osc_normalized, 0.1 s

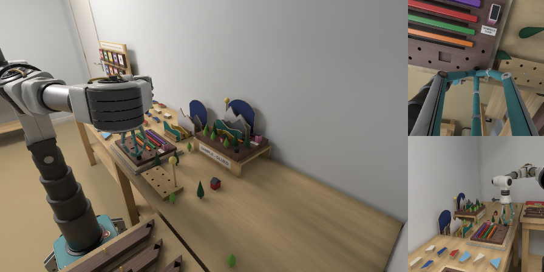R 292 -243 66, 0 0 -100, -32 -95 0, 0, tips 0 -5 197, 2 3 197, -7 5 198. Base. Camera 31 -996 554, 56 67 -48, 76 -65 -2

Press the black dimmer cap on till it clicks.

[-0.006, 0.002, -0.003, 0.000, 0.000, 0.000, 0.96, 0.000, 0.000, 0.000, 0.000, 0.000, 0.000, 0.000, 0.000, 0.000, 0.000, 0.000, 0.000]
